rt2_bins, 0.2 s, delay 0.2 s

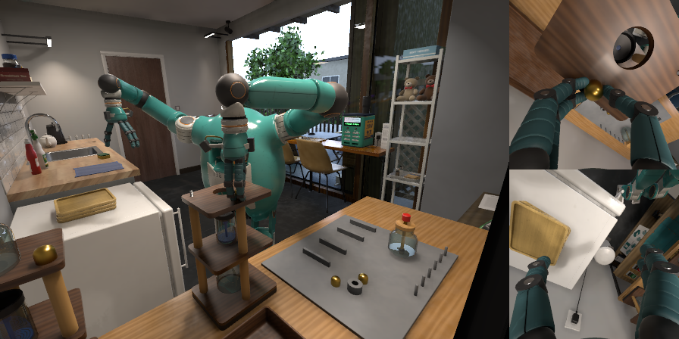R 249 -421 1157, 0 -1 -100, 0 100 -1, 126, tips 0 -75 146, 12 74 147, -12 74 147. L 517 203 1096, 0 0 -100, -99 -16 0, 18, tips 0 19 145, 12 -15 146, -12 -16 146. Base. Camera 1029 420 1315, -91 -31 -28, -31 95 -5

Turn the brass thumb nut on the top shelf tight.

0 128 128 128 128 128 128 0 128 128 128 128 128 128 128 128 128 128 127 128 128 128 89 250 128 128 128 128 128 128 128 128 128 128 128 128
